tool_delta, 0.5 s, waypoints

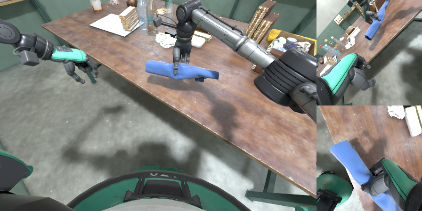R 80 373 437, -5 82 -57, 7 57 82, 28, tips 20 18 125, 19 63 127, 4 58 127, -13 55 122, -28 52 109. L -277 333 352, 0 100 -1, -76 0 -65, 20, tips 15 -22 124, 16 -72 125, 6 -43 74, -10 -41 66, -21 -39 60. Base. Head 4 52. Camera 526, 0 83 55, 100 1 0

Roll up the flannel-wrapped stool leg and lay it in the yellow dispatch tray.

R500500500500500500485t498535490i501478492m500488494r501495498l501500499 L500500500500500500499t500500500i500500500m500500500r500500500l501500499 B501504503
